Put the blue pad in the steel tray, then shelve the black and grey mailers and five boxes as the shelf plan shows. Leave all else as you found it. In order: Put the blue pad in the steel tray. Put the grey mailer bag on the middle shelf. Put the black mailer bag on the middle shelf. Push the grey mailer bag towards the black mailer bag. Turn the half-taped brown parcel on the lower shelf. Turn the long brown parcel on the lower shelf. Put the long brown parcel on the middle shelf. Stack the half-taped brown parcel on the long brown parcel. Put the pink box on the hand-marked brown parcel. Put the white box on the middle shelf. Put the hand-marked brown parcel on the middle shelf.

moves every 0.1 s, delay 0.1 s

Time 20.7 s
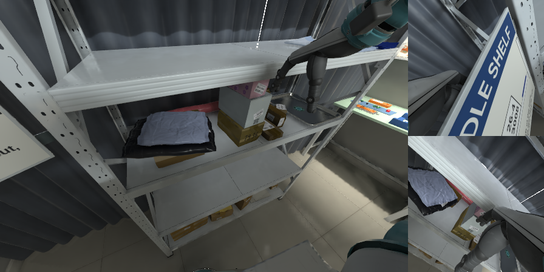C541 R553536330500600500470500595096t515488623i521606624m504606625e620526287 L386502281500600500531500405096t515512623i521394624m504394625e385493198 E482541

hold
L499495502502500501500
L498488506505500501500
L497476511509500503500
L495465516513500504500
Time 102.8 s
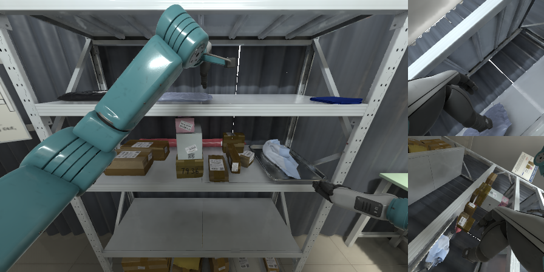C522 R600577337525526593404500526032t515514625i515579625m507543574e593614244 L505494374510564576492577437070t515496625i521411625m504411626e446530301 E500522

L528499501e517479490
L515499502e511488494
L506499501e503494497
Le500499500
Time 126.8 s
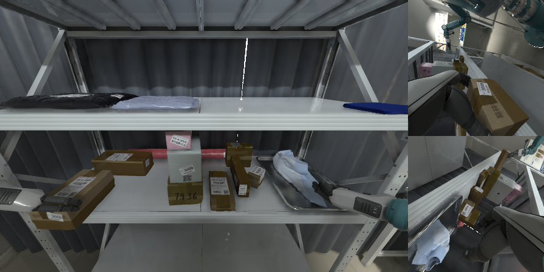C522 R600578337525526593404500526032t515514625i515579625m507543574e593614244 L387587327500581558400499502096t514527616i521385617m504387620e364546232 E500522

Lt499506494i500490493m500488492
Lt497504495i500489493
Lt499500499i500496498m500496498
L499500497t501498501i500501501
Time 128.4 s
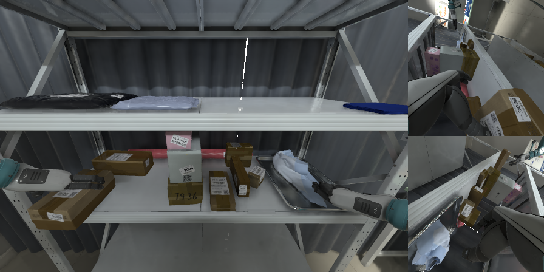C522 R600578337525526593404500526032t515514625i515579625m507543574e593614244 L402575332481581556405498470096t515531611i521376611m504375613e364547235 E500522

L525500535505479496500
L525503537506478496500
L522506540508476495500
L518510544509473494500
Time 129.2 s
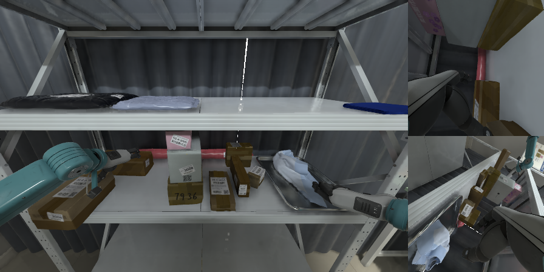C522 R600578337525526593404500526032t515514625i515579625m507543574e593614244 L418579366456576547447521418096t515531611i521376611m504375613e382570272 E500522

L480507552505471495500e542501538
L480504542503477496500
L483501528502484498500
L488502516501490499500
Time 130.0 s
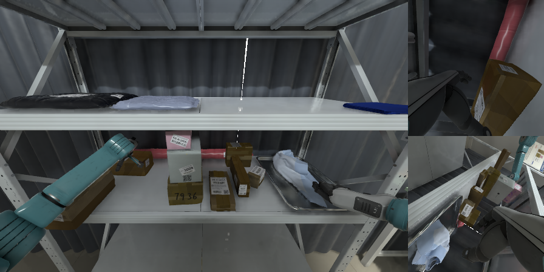C522 R600578337525526593404500526032t515514625i515579625m507543574e593614244 L408582391445578529495531405096t515531611i521376611m504375613e404571291 E500522

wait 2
L500501507499500500500t500497503i500503503m500504504
L500501515498499500500t500496503m500505504
L501502522496499501500i500504503m500505504
L501503523495499501500t500497501i500505504m500505503
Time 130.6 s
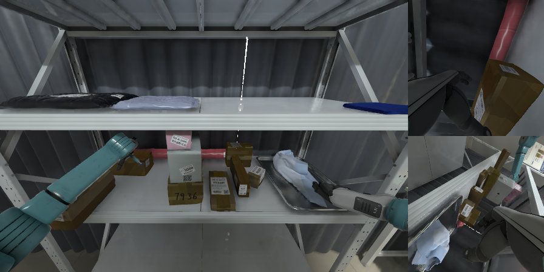C522 R600578337525526593404500526032t515514625i515579625m507543574e593614245 L408582394444579527495530405096t515529614i521378614m504378616e406569293 E500522

L501505516493500501500t500498501
L500507508490500501500t500498501
L499509503486500501500t500498502i500502501
L500510501485500500500t500492504i500507503m500504501
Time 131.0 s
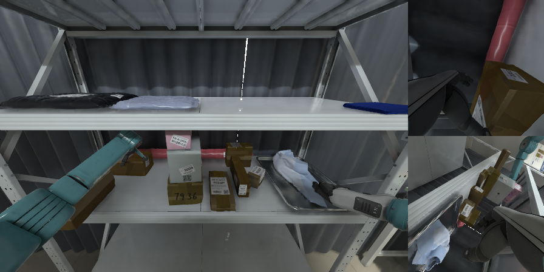C522 R600578337525526593404500526032t515514625i515579625m507543574e593614244 L408584400443580518496519402096t515525615i521382617m504383619e417563299 E500522

L501508500488500500500t500498501i500501500m499500500
L501506499492500500500t500501500m500499500
L500503499496500500500t500503499
hold
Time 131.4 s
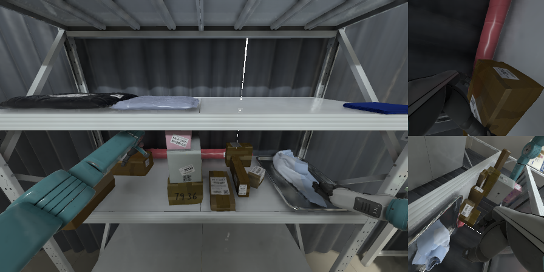C522 R600578337525526593404500526032t515514625i515579625m507543574e593614244 L408588400443582504496502400096t515522618i521385618m504384619e427554302 E500522

Li500499500
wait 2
Lt500494503i500505503m500506503
Lt500488506i500510506m500511506
Li500512507m500512506
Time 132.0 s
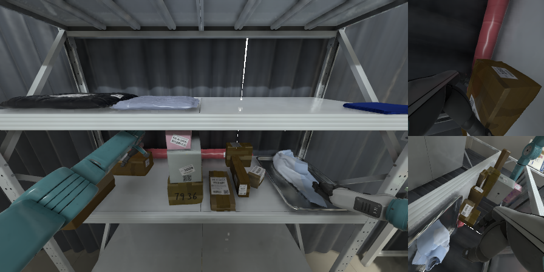C522 R600578337525526593404500526032t515514625i515579625m507543574e593614244 L408588399443582503496501400096t515523617i521384618m504384619e428553303 E500522

Li500505503m500511504
Lt501505497i500500499m500511501
Lt502490504i500510504m500499500
Lt503488504
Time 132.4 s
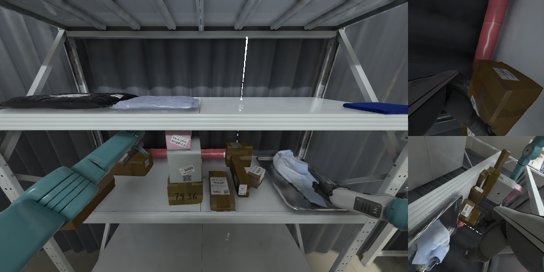C522 R600578337525526593404500526032t515514625i515579625m507543574e593614244 L408588400443582503495501400096t513518620i521387621m504395625e428553303 E500522

Lt502486505
Lt503489504
Lt503492503i500510504m500501500
hold
hold
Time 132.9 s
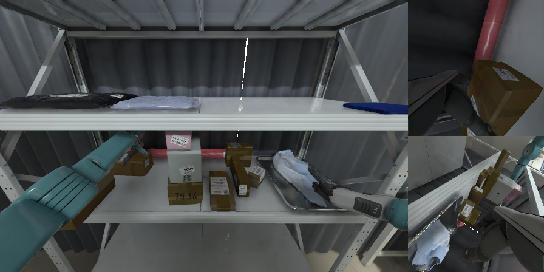C522 R600578337525526593404500526032t515514625i515579625m507543574e593614244 L408587400443582503495501400096t512517621i521387621m504393625e428553303 E500522

hold
hold
hold
Lt505491503i499511504
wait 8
Lt506493502m499502500
hold
hold
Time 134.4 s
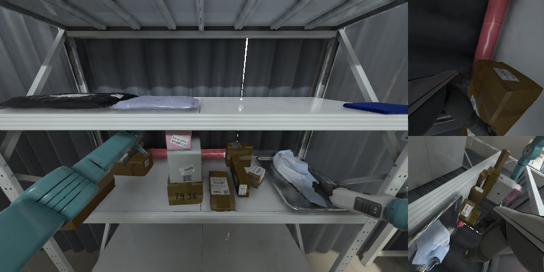C522 R600578337525526593404500526032t515514625i515579625m507543574e593614244 L408587400443582503495500400096t513515621i521388622m504394625e428553303 E500522

Lt504493503i499510504
hold
Lt503490503i499512504m500502500
hold
hold
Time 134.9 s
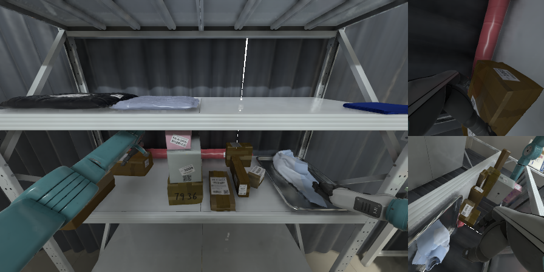C522 R600578337525526593404500526032t515514625i515579625m507543574e593614244 L408587400443582503495500400096t513516621i521388622m504395625e428553303 E500522

hold
hold
L504502495500504500500t504488504i500511504m500503501
L509501488499509500500
L514500480500516500500t504486504i500512504m500504501
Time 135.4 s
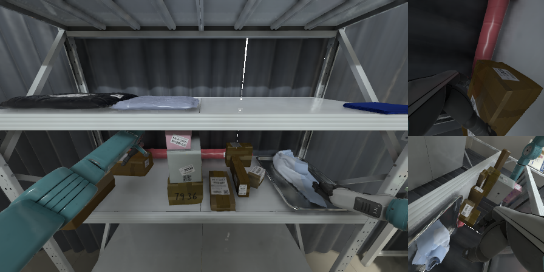C522 R600578337525526593404500526032t515514625i515579625m507543574e593614244 L409587399443582504493500400096t514515622i520389622m504394624e426555302 E500522

L519500475500520500500t503484504i500513504
L522500469500524500500t501482504i500514504e456525476
L523501465500528500500
L522501462500530500500t499481504i501513504m501504500
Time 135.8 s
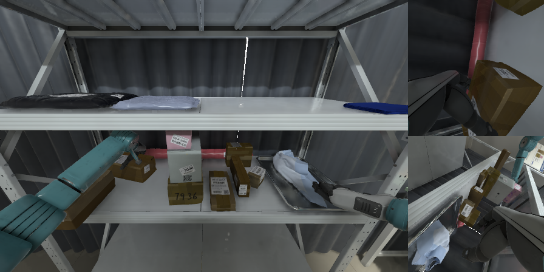C522 R600578337525526593403500526032t515514625i515579625m507543574e593614244 L416587390446582518468500405096t516515622i520391622m504395625e409567295 E500522

L521501461499530500500
L519501461499530500500t499480504i502515505m501506501
L515501460499531499500
L511501459499531499500t498479504i502518505m501507501
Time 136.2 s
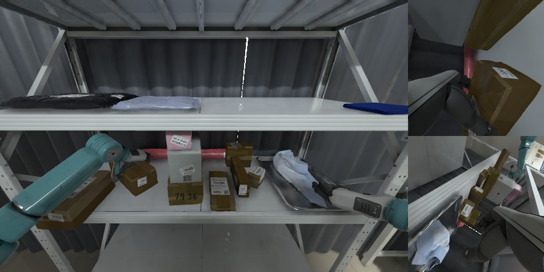C522 R600578337525526593403500526032t515514625i515579625m507543574e593614244 L425587375457582539432500427096t515513622i519390622m504395625e394572283 E500522

L508501458499530500500t498478504i502519506m500508501
L505501458499530500500t498476504i502520506
L501501458499529500500
L498501460500527500500t499474504i502521506m500509501
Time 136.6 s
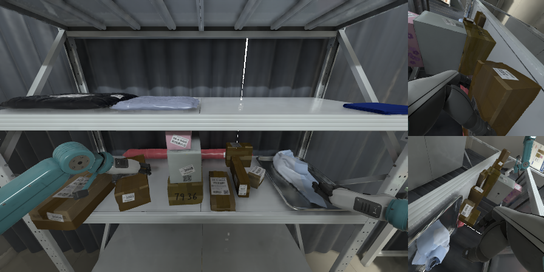C522 R600578337525526593403500526032t515514625i515579625m507543574e593614244 L429587359478582553408500461096t514513622i520389622m504395625e382572270 E500522

L498502464500525501500
L498502473499519501500t500472504i502523506m500510501
L498502482499513501500t500471504
L499502491499507501500t500470504i502524506
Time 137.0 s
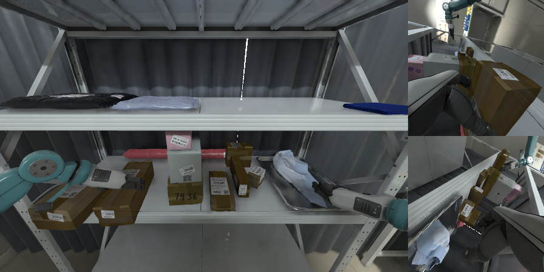C522 R600578337525526593403500526032t515514625i515579625m507543574e593614244 L429587345497582558400501494096t513513622i520390622m504395625e375570260 E500522

L499502496t501468504m500511501
hold
L499502500500500501500
hold
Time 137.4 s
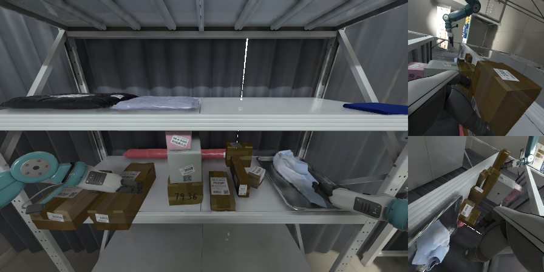C522 R600578337525526593404500526032t515514625i515579625m507543574e593614244 L429587342501582557400501500096t512513622i520391622m504395625e374570259 E500522

hold
L501500500500500500500
hold
hold
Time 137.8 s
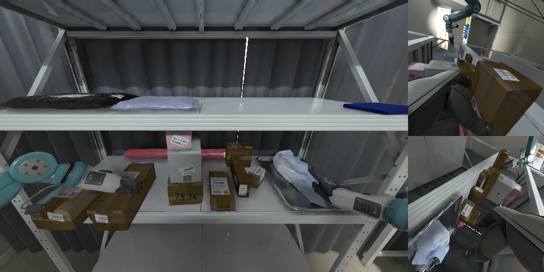C522 R600578337525526593404500526032t515514625i515579625m507543574e593614244 L429587342502582557400501501096t512514622i521391623m505395625e374570259 E500522

Lt502467504i501523505m499512501
L500500500500500500500
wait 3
Lt502474505i500518505m499510501
Lt501490502i500507502m499504500
Lt500501500i499500500m500499500
Li500499500
Lt500502500i500500499m500499500
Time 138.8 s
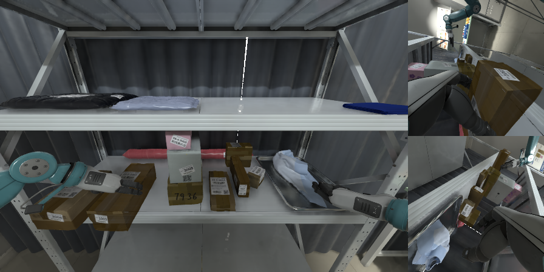C522 R600578337525526593404500526032t515514625i515579625m507543574e593614244 L429587342501582557400501501096t513514622i521390622m505394625e374570259 E500522

Lt500501500i500500499m500498499
Lt501503499i500497497m500495497
Lt502509495i500489492m499489493
Lt502512492i500484488m499487491
